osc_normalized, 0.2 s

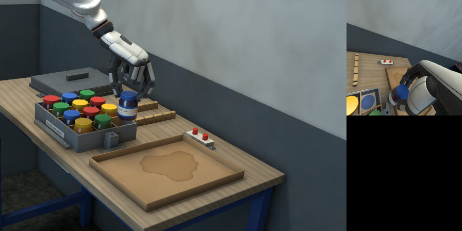R 615 -88 187, 3 -3 -100, 83 -56 4, 43, tips 21 33 176, 34 97 178, 9 98 178, -14 60 80, -31 59 72. Base. Camera 9 -1335 690, 49 79 -38, 87 -48 12

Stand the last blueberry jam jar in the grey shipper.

[0.048, 0.269, -0.016, 0.000, 0.000, 0.000, 0.58, 0.000, 0.000, 0.000, 0.000, 0.000, 0.000, 0.000, 0.000, 0.000, 0.000, 0.000, 0.000, 0.000, 0.000, 0.000, 0.000, 0.000, 0.000]
